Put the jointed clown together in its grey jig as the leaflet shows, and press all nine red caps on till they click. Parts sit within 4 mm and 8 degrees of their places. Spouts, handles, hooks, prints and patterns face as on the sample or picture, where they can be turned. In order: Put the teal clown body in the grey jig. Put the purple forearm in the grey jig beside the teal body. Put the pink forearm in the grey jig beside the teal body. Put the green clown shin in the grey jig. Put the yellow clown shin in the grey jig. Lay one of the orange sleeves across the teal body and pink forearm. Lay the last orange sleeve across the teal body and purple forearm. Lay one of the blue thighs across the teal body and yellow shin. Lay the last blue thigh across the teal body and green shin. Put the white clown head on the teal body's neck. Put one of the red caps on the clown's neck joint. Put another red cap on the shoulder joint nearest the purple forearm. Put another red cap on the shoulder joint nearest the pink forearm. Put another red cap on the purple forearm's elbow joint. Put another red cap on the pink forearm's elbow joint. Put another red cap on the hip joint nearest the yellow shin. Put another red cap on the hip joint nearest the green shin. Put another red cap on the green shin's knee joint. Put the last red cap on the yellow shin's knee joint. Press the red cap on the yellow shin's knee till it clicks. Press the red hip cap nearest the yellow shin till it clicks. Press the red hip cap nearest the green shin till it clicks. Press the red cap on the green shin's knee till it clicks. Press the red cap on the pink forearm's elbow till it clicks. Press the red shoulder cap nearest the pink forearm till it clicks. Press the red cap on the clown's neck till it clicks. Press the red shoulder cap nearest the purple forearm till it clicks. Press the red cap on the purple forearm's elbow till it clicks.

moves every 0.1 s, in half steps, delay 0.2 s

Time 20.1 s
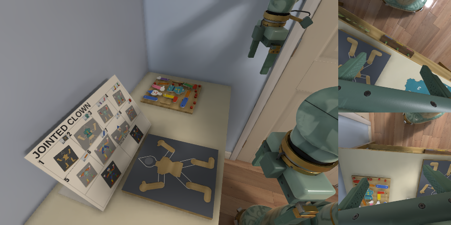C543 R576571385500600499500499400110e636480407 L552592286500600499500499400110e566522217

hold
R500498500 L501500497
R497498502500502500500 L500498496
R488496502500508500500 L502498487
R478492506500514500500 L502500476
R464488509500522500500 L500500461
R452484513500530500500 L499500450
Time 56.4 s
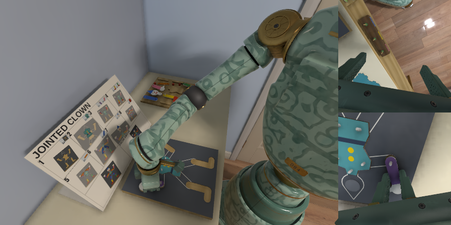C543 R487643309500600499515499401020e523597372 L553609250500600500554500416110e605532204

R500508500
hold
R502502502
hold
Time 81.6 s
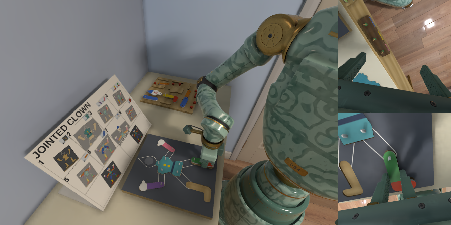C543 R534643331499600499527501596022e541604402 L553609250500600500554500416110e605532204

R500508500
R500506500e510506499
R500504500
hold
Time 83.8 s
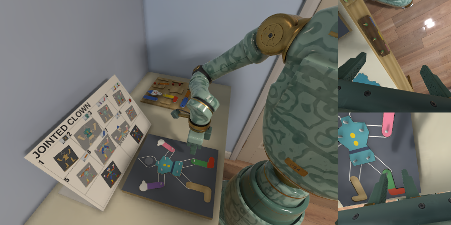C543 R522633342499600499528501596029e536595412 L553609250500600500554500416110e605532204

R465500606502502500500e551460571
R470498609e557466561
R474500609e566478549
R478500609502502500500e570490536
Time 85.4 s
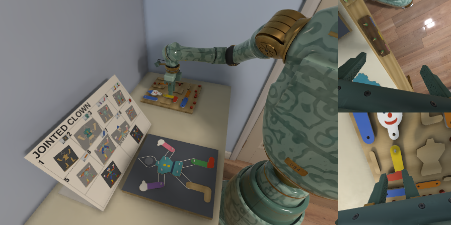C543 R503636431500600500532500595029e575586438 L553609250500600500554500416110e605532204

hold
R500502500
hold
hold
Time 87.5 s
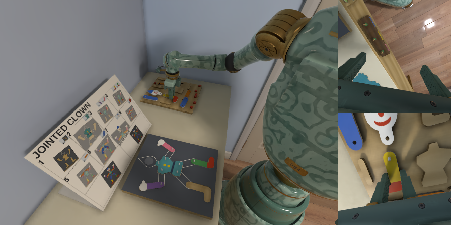C543 R503645432500600500533500595023e575592433 L553609250500600500554500416110e605532204

hold
hold
R500492500
R500484500
R500472500
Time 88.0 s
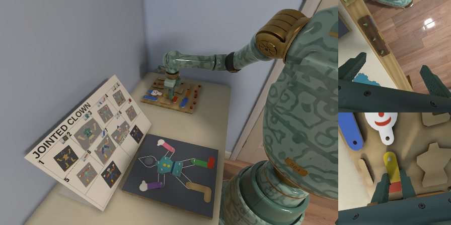C543 R503645432500600500533500594022e575592433 L553609250500600500554500416110e605532204

R502466496
R505462484
R507462470500498500500e499484512
R511470442e499486510
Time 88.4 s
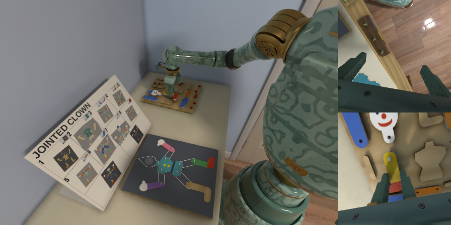C543 R504639432500600500533500594022e575589435 L553609250500600500554499416110e605532204

R516478419e496486510
R521488401e490490505
R524498391e480494503
R522500387498498500500e468496500
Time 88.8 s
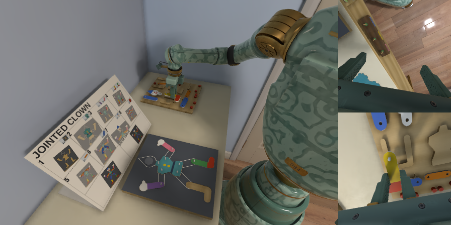C543 R506633418500600501532499595022e575586438 L553609250500600500554499416110e605532204

R522500385e456494498
R522500385498498500500e442492495
R522500385e429496486
R522500385e419500478
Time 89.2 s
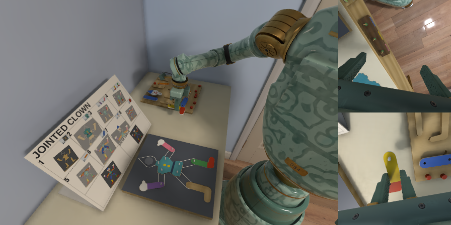C543 R511633394500600501531500595022e569585438 L553609250500600500554499416110e605532204

R522500385498498500500e414504466
R522498389e418516452
R522498389e425532432
R522500387e432542414
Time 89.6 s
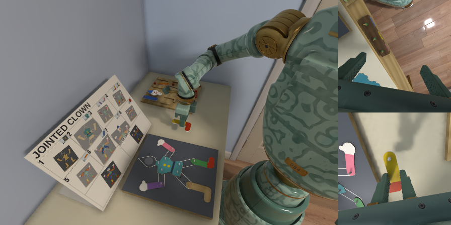C543 R516633370500600501530499596022e552584434 L553609250500600500554499416110e605532204

R522500385498498500500e439546405
R522498385e447544395
R522498383e453538390
R522498383e451522389
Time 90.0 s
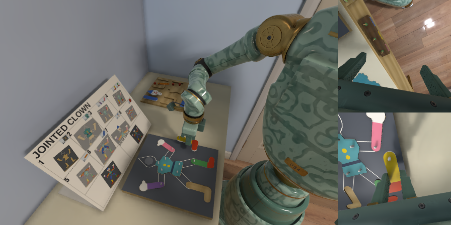C543 R520633346500600501529500596022e538592418 L553609250500600500554499416110e605532204

R522500387498498500500e455508394
R519504395e473510399
R517510407e485510409
R513518433e493506436
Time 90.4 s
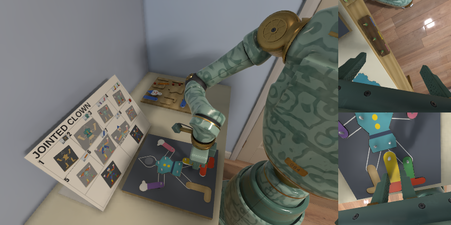C543 R525633321500600500528500596022e527597394 L553609250500600500554499416110e605532204

R508524456
R505528478
R502528492
R500522500
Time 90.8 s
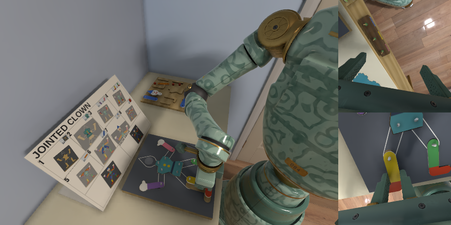C543 R527638308500600500527500596022e525599380 L553609250500600500554499416110e605532204

R500514500500500500500
hold
R502502500
R500500502
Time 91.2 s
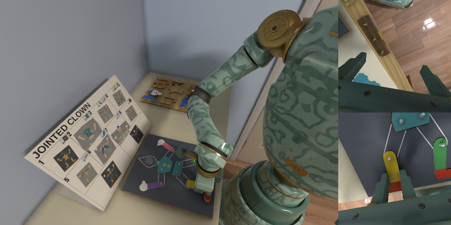C543 R527642308500600500527500596022e529602379 L553609250500600500554500416110e605532204

hold
hold
hold
R502502500500498500500
R502504500500498498500
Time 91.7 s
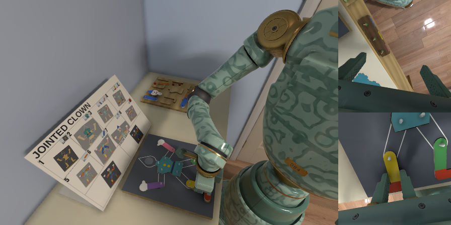C543 R527642308500600500527500596022e529602379 L553609250500600500554500416110e605532204

R502506500
R500508500
R500508500
R500506500
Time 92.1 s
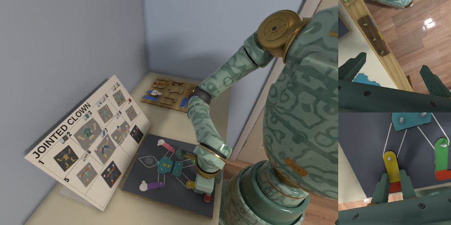C543 R528643308501600500527500596022e529602379 L553609250500600500554500416110e605532204

R502504500
R502504500
hold
hold
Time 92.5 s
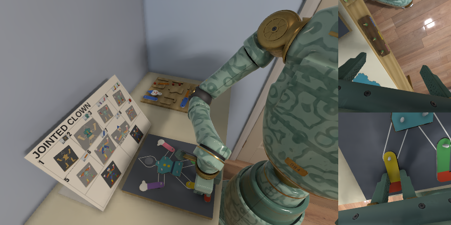C543 R528645308501600500527500596022e530603379 L553609250500600500554500416110e605532204

R500500500500500500507
hold
hold
hold
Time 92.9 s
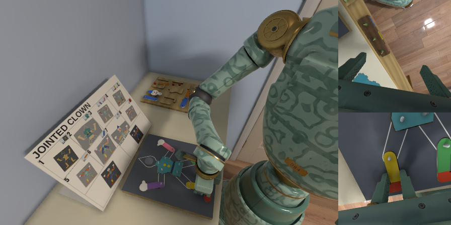C543 R528645308501600500527500596029e530603379 L553609250500600500554500416110e605532204

R500498500
R500492500
R500484500
R498474502
R492466504
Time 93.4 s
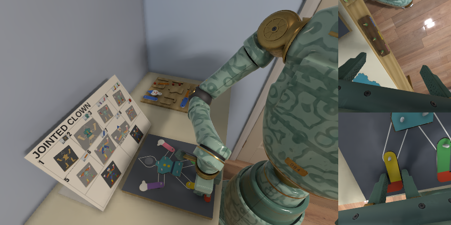C543 R528644308501600500527500596029e530603379 L553609250500600500554500416110e605532204

R477462515500506500500e477480511
R460462530500512500500e477476527
R447470555500520500500e479472553
R442478577500526500500e488470576
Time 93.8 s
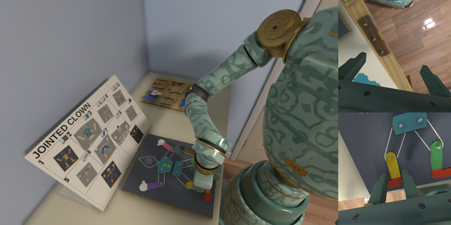C543 R525638309500600500528500596029e526599380 L553609250500600500554500416110e605532204

R447488593500532500500e501470590
R457496602500536500500e511470597
R467500606500538500500e519466601
R477500607502538500500e525460599
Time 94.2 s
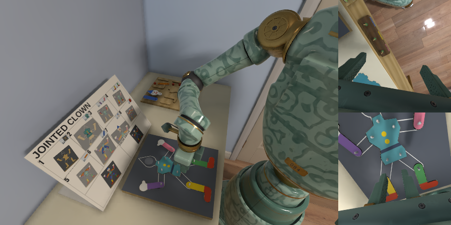C543 R514633324501600499545500589029e523593395 L553609250500600500554500416110e605532204

R485498607502538500500e531450598
R493500608500538500500e535440596
R501500606500536500500
R505500600502534500500
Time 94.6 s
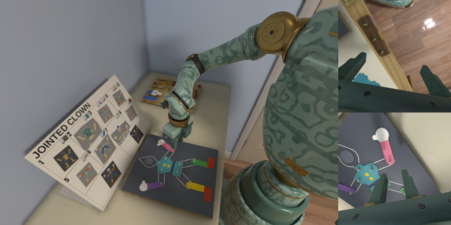C543 R508633347501600499569500573029e529584417 L553609250500600500554500416110e605532204

R506498578502528500500
R507498556502520500500
R508500544500516500500e489398523 L500500500
R506500540500514500500e462354500
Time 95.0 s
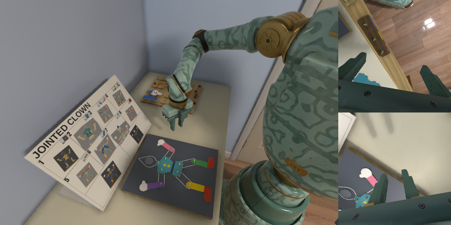C543 R508633368500600500585500553029e535566434 L553609250500600500554500416110e605532204

R508500542500514500500e438318461
R511498561500522500500e458328454
R518498581500530500500e490368465
R519494599500536500500
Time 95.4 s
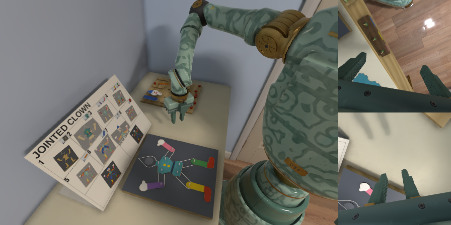C543 R510633377500600500590500543029e528537434 L553609250500600500554499416110e605532204

R525496605498538500500
R529498608500538500500
R531500608500538498500
R533500606500538498500
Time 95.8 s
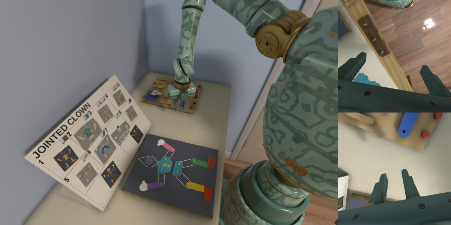C543 R514633397500600500598500520029e529514429 L553609250500600500554500416110e605532204

R533500606500538500500
R533502602502536500500e477486471
R529504598502534500500e441502443
R526508583500530498500
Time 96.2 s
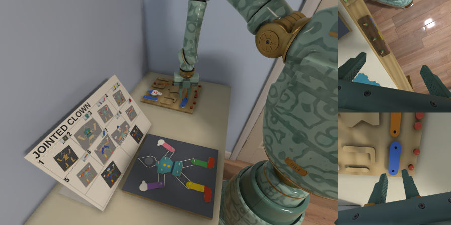C543 R520633419500600499600500492029e532507428 L553609250500600500554500416110e605532204

R518514571500526500500
R515516551500518500500
R510518531500510500500
R505516512
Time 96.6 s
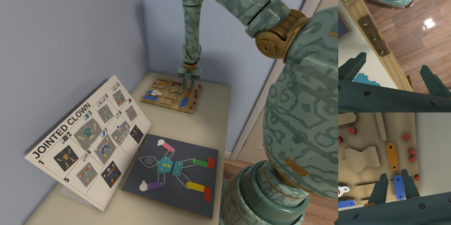C543 R526635438501600500595499470029e522510419 L553609250500600500554500416110e605532204

R502512502500502500500
R498506500
hold
hold
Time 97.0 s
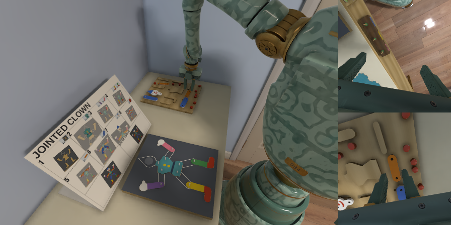C543 R527639442501600500594499465029e522514422 L553609250500600500554500416110e605532204

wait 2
R502506500
R502514500
R502522498
R500526498
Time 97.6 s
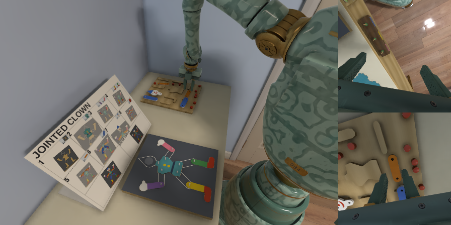C543 R527639442501600500594499465029e522514422 L553609250500600500554500416110e605532204

R500528500
R500524500
R500518500
R500510500
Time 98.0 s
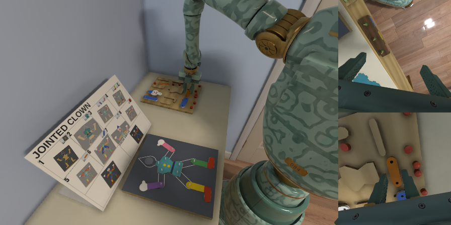C543 R527645442501600500594499465029e524519426 L553609250500600500554500416110e605532204

R500504500
hold
hold
hold
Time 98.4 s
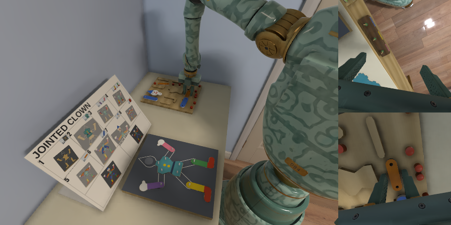C543 R527648442501600500594499465029e525521428 L553609250500600500554500416110e605532204

R500500500500500500497
R500500500500500500496
hold
R502500500500500500497
hold
